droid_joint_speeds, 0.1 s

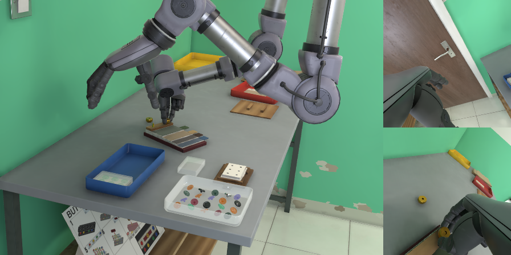R joints 1 0 70 -36 -84 115, 351 -376 48, 0 0 -100, -30 -95 0, 17, tips 15 29 124, 22 61 126, 5 61 125, -12 43 56, -28 40 51. L joints -4 7 133 5 -91 5, 415 289 318, 0 0 -100, -100 0 0, 96, tips 15 12 123, 26 -105 124, 5 -106 125, -16 -106 122, -40 -102 103. Torso joints 742. Base. Camera 308 1234 626, -3 -94 -35, -100 0 6

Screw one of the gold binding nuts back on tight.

[0.00, 0.00, 0.00, 0.00, 0.00, 0.00, 0.80, 0.000, 0.000, 0.000, 0.001, 0.013, -0.001, 0.000, 0.000, 0.000, 0.000, 0.000, 0.000, 0.000, 0.000, 0.000, 0.00, 0.00, 0.00, 0.00, 0.00, 0.00, 0.00, 0.000, 0.000, 0.000, 0.000, 0.000, 0.000, 0.000, 0.000, 0.000, 0.000, 0.000, 0.000, 0.000, 0.000, 0.000, 0.000, 0.000, 0.000, 0.00]
